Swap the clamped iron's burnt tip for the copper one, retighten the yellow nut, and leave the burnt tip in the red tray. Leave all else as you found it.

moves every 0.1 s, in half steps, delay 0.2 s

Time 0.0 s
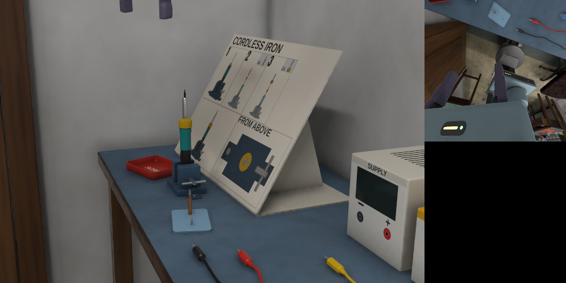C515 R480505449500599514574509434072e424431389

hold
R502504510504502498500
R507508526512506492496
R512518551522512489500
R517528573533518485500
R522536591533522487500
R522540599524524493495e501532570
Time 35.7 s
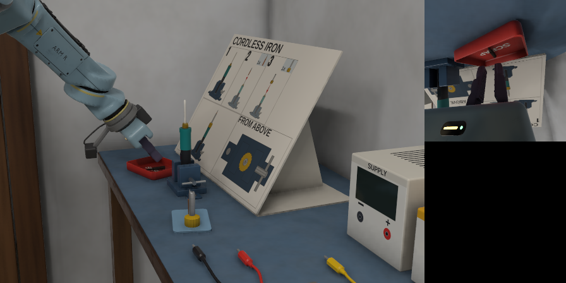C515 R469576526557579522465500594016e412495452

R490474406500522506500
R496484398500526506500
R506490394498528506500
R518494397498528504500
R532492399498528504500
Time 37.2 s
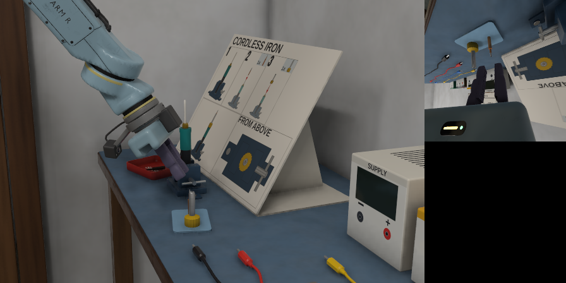C515 R486568468554583491517499598016e413468439

R502516500
R506532498
R510548496
R512552496
R512546496
R512532496
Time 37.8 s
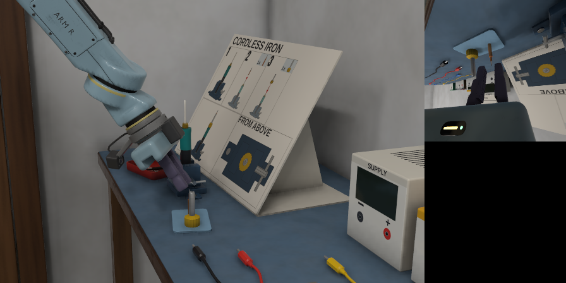C515 R487575468554583491517500599016e414472442

R506516498
hold
hold
hold
R500500496
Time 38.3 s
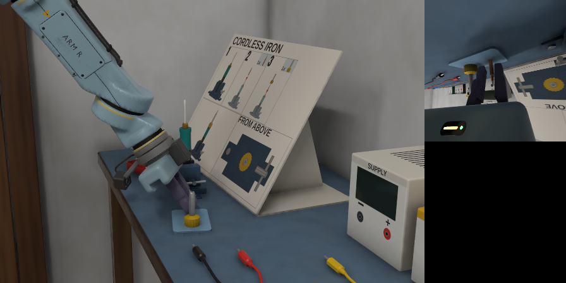C515 R489582467554583491517500599016e416478445

R498500494498500500484
hold
hold
hold
hold
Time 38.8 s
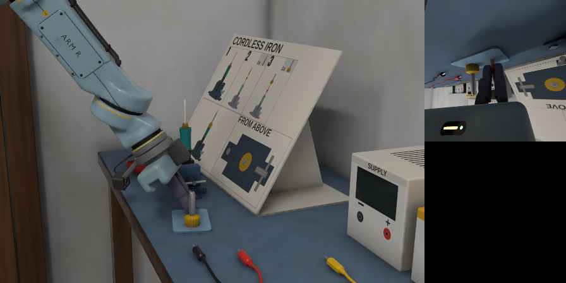C515 R489582467554583490517500599006e415478445

hold
R500498500
R500480502
R500458504500498502500
R499432516500488504500
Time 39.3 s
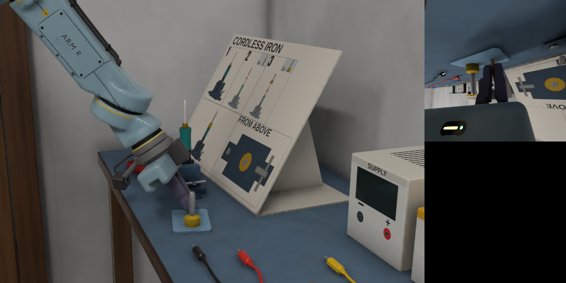C515 R489580467554583490517500599005e415477444

R499414530500476506500
R498406542500466508500
R498408548500460508500
R498410554500456506500
R496410556500454506500
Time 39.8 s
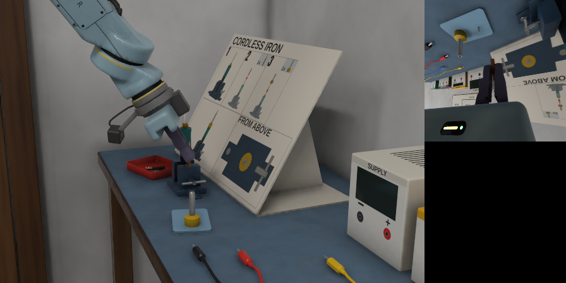C515 R489560474551586501497501600005e419463434

R496410558502452504500
R496414558504452500500
R494418562504448498500
R493428566504446496500
R496472558506450494500
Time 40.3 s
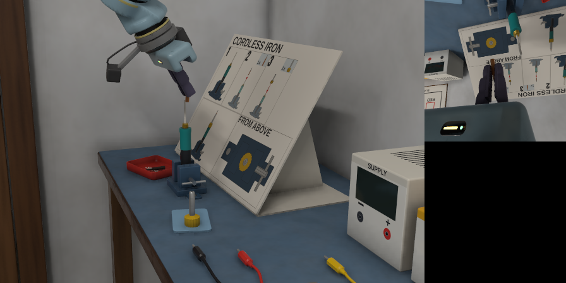C515 R487534491543587526449500586005e431448418

R494516548506458492500
R497542526504476494500
R498546508
R498530500
hold
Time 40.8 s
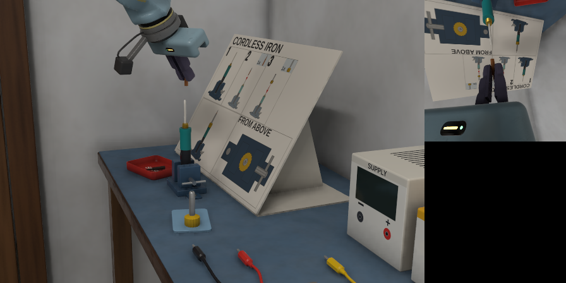C515 R486536501537583541426500567005e437451418

hold
hold
R500504498
R498506498
R498512500
R498514500
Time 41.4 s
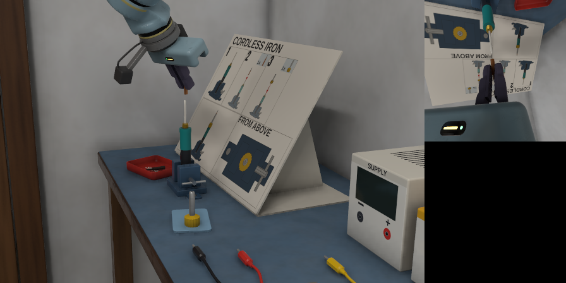C515 R486537501537583541426500567005e437451419

R500514500
R500510500
hold
hold
hold
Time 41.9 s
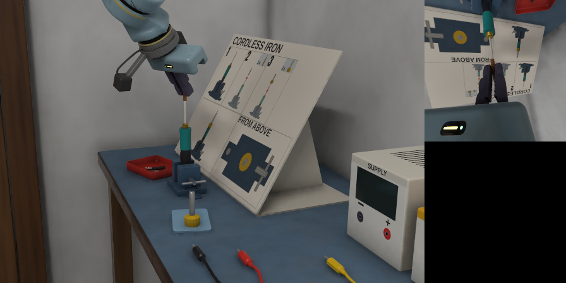C515 R485541501537584541426500567005e436452421

R500512500
R500524498
R500528500
R500520500
R500510500
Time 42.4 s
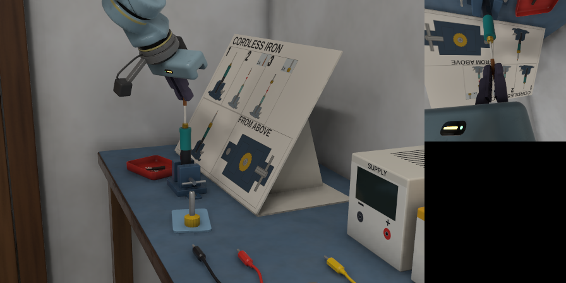C515 R485543501537583541426500567005e436453422

hold
hold
R500502498500500500513
hold
hold
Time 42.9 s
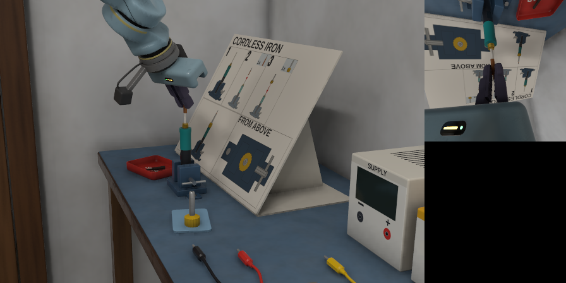C515 R485546501537583541426500567005e436454423

hold
R496492498
R484474491
R473456487
R467450483498498500500
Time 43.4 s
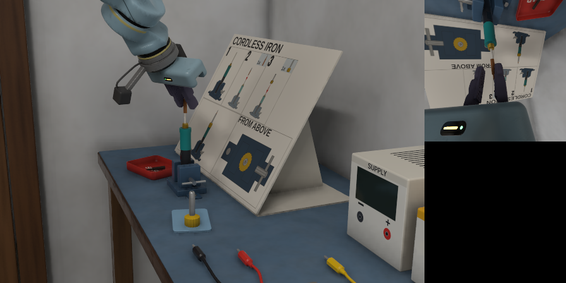C515 R485545500537583541426500567019e436454423

R471462465486482499504
R480488437468456497500
R497516418458438494508
R507538416456430496500
R513548416458426500503
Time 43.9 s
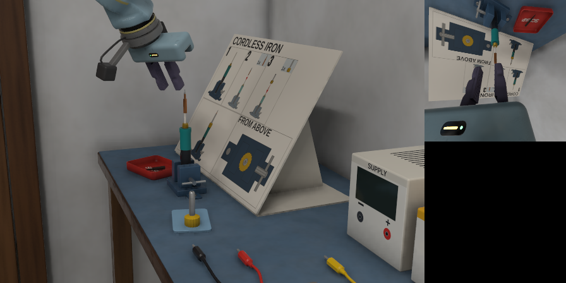C515 R478537489531588535414511549025e435445412

R517554417460424502500
R519556419464424507504
R521558419466422509500
R521566421470424511503
R519574427475428515500
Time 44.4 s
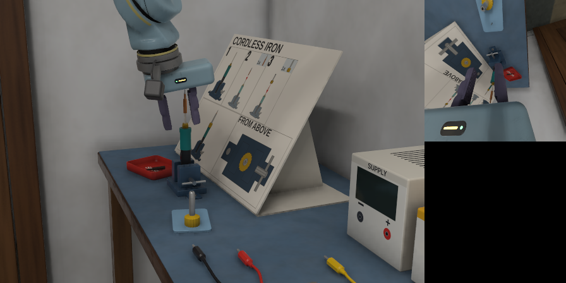C515 R482550467513598515404516477034e454447402

R514574445481446513500
R509564468490470508500
R500542488496486502500
R502518496
hold
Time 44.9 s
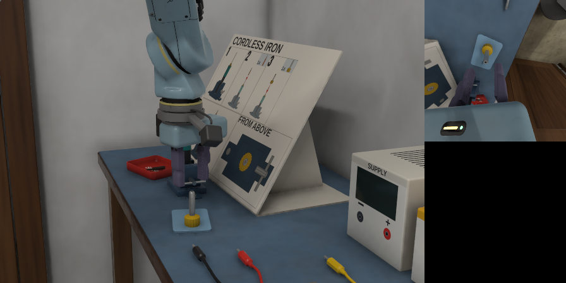C515 R486569453500600500426500433037e472457399

hold
hold
R500514502
R502532502
R504548504
R506554502
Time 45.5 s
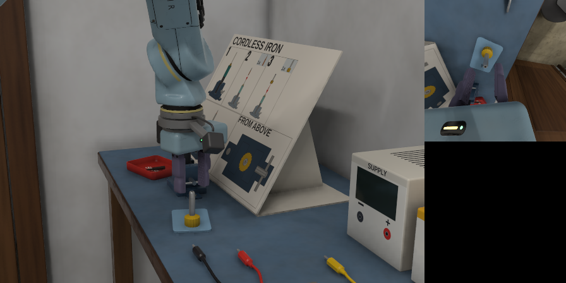C515 R486571452500600500427500432037e473459401

R504546500
R500532500
R500516500
hold
hold
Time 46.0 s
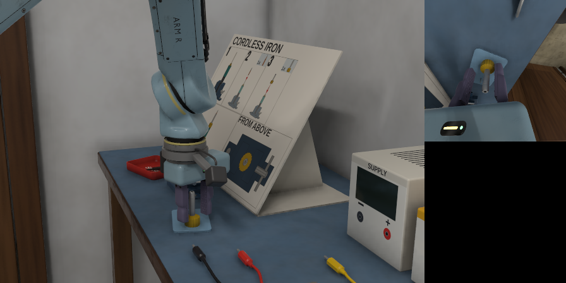C515 R487583453500600500427500432037e476467406

hold
R502498502500500502493
R502498502500500502463
R502500502
hold
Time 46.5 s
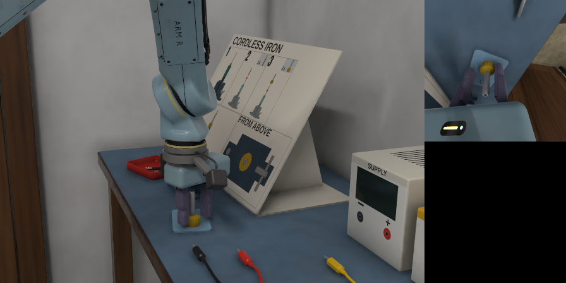C515 R487583453499600500426499432032e477467406

hold
R500496500
R500476500
R502452504500496500500
R501426520500480500500
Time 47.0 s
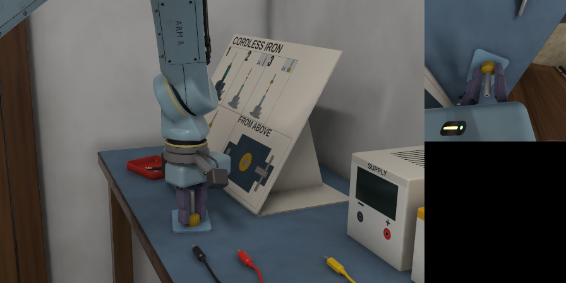C515 R487581453499600500427499432022e477466405

R500408538500464500500
R500404550500450500500
R500408556502444500500
R502408562502438502500
R501410566500436502500
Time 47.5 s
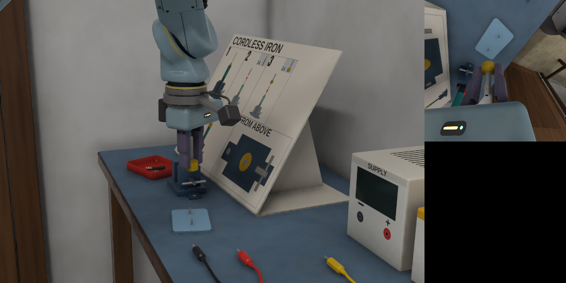C515 R488560462500600500450500413022e474460401

R501414568500434500500
R499414570500432500500
R499414572500432500500
R501422576500430500500
R501452580500426500500
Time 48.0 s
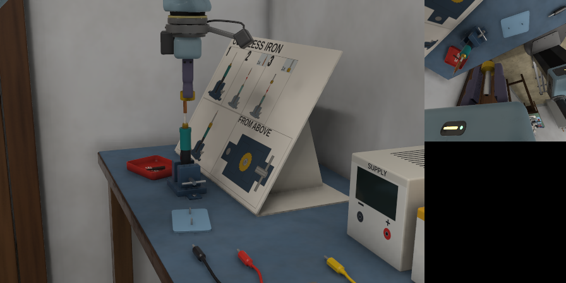C515 R488533482500600500515500401022e470461406

R499486578500428500500
R500522554500450500500
R499542522500478500500
R502534504
R500514500
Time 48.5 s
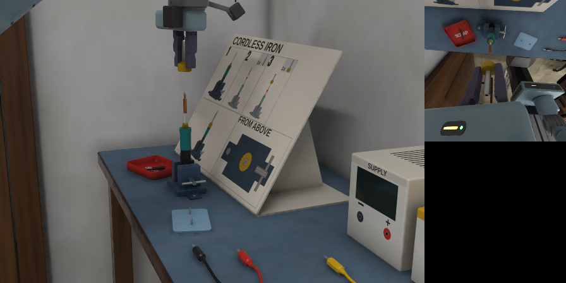C515 R488529497500600500560500420022e468471419

hold
R500500500
R500502500
R500512498
R498522498
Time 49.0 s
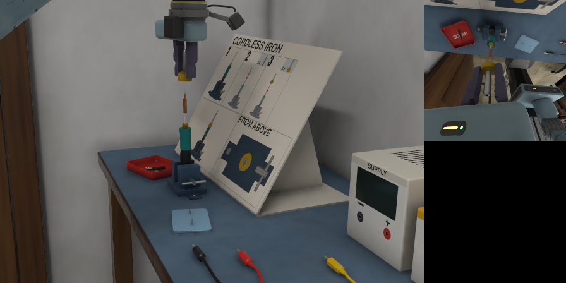C515 R488533497500600500561500421022e469472419

R498534500
R500542500
R502540500
R502534500502500500500
R500526500
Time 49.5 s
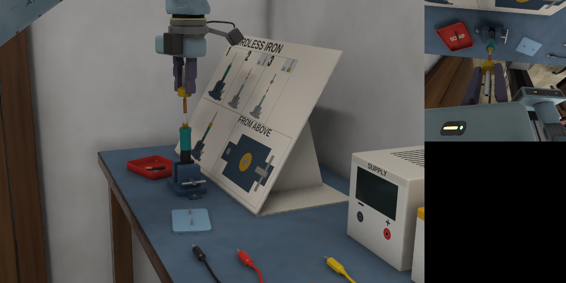C515 R488542497500600500561500421022e471475420

R500520500
R500514500
hold
hold
hold
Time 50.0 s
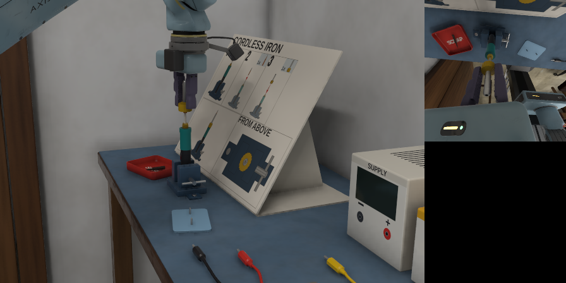C515 R488546497500600500561501421022e472477420

R500512500
R500524500
R500528500
R500522500
R500516500
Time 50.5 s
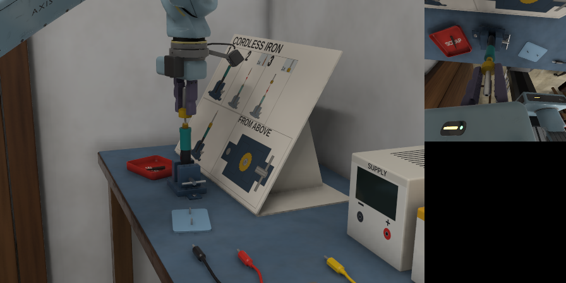C515 R488550497500600500561501421022e473478420

R500512500500506500500
R498506500500534500500e502502500
R494502498500566500500
R492504498498588498500e467476513
R492502500498598498500e453470520
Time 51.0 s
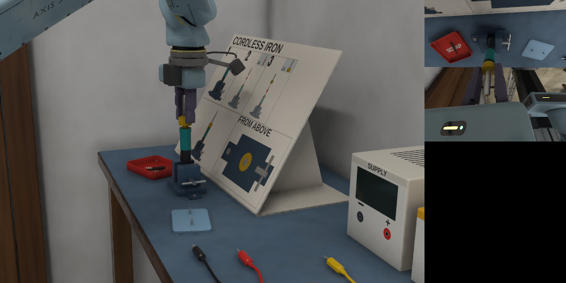C515 R487553497499600500546501411022e473479421

R490502502498602498500
R492502504498602500500
R492504506498604500500
R494504508498606498500
R494504510498608498500
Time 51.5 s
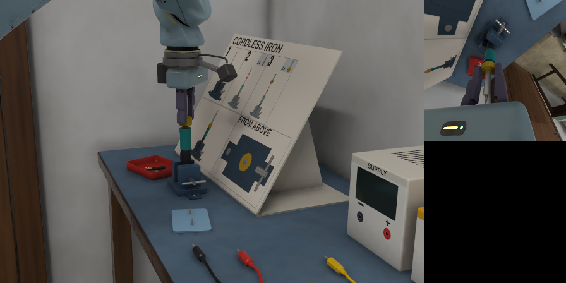C515 R484553497500600500457500410022e465474424

R496504510500608498500
R498504512500608498500
R500504512500610500500
R504504512500610500500
R506504512498612498500
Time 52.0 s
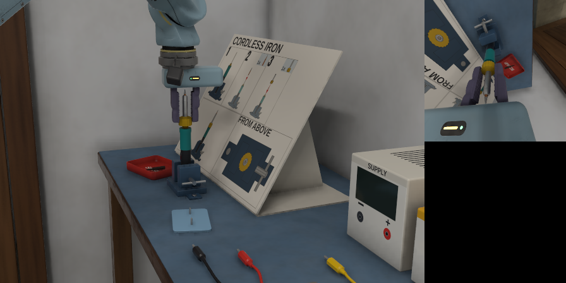C515 R483553499500600500401500490022e458472428

R508504512498614498500
R510504510500614498500
R512504508500614498500
R512504504500612498500
R514504503500612500500
